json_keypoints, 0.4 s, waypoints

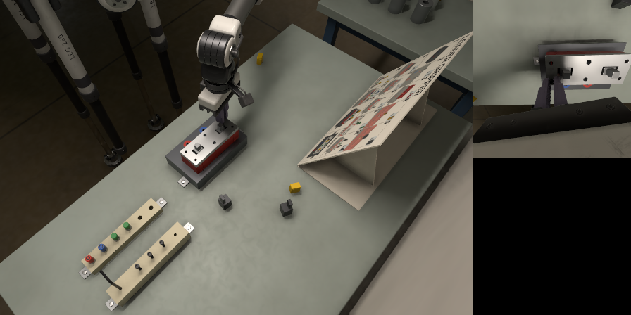R 618 -23 103, 0 0 -100, 20 -98 0, 8. Base. Camera 1019 -389 823, -35 36 -87, 74 67 -2
{"arm": {"points": [618.1, -22.4, 222.8, 614.8, -8.9, 102.8, 620.5, -36.5, 102.9]}, "base": [0.0, 0.0, 0.000]}

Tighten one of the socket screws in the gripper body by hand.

{"arm": {"points": [619.4, -22.6, 223.8, 624.7, -14.3, 103.8, 612.6, -30.2, 103.8]}, "base": [0.0, -0.1, 0.000]}
